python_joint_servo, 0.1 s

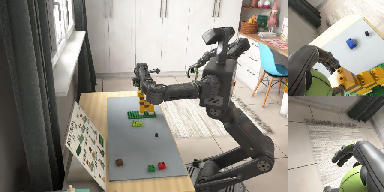R joints 51 119 -77 114 89 -27 17, 299 -557 90, 0 2 -100, 97 -24 0, 50, tips 15 14 124, 24 79 125, 6 79 126, -10 40 66, -21 39 60. L joints 91 47 -82 104 93 -60 -1, 487 103 182, 1 -1 -100, -53 85 -2, 26, tips 14 -25 124, 24 -66 125, 7 -66 125, -10 -43 56, -22 -42 51. Torso joints 304. Base. Camera -180 1697 911, 34 -85 -40, -92 -38 1
right.servo_j([0.888, 2.080, -1.344, 1.989, 1.548, -0.466, 0.293])
right.gripper.move(0.050)
right.move_thumb(0.015, 0.014, 0.124)
right.move_index(0.024, 0.079, 0.125)
right.move_middle(0.006, 0.079, 0.126)
right.move_ring(-0.010, 0.040, 0.066)
right.move_little(-0.021, 0.039, 0.060)
left.servo_j([1.589, 0.817, -1.437, 1.813, 1.631, -1.049, -0.017])
left.gripper.move(0.026)
left.move_thumb(0.014, -0.025, 0.124)
left.move_index(0.024, -0.066, 0.125)
left.move_middle(0.007, -0.066, 0.125)
left.move_ring(-0.010, -0.043, 0.056)
left.move_little(-0.022, -0.042, 0.051)
torso.move(0.304)
base.move(0.000, 0.000, 0.000)

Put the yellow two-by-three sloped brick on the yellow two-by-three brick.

right.servo_j([0.888, 2.078, -1.342, 1.988, 1.548, -0.469, 0.294])
right.gripper.move(0.049)
right.move_thumb(0.015, 0.015, 0.124)
left.servo_j([1.576, 0.816, -1.446, 1.814, 1.625, -1.043, -0.019])
left.gripper.move(0.011)
left.move_thumb(0.017, -0.055, 0.113)
left.move_index(0.022, -0.050, 0.119)
left.move_middle(0.006, -0.053, 0.119)
left.move_ring(-0.010, -0.042, 0.056)
left.move_little(-0.021, -0.041, 0.051)
